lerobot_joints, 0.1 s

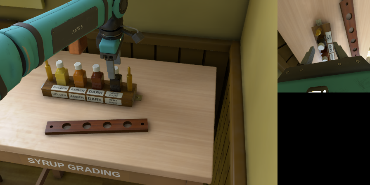R joints 15 -1 101 0 80 -105, 627 -148 126, 1 0 -100, -100 -1 -1, 63. Camera -159 -390 761, 72 15 -67, 19 -98 -1
{"j1.pos": 14.7, "j2.pos": -1.3, "j3.pos": 100.6, "j4.pos": 0.2, "j5.pos": 80.1, "j6.pos": -105.5, "grip.pos": 57}

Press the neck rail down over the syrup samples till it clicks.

{"j1.pos": 15.1, "j2.pos": -5.5, "j3.pos": 102.9, "j4.pos": 0.2, "j5.pos": 82.1, "j6.pos": -109.4, "grip.pos": 66}
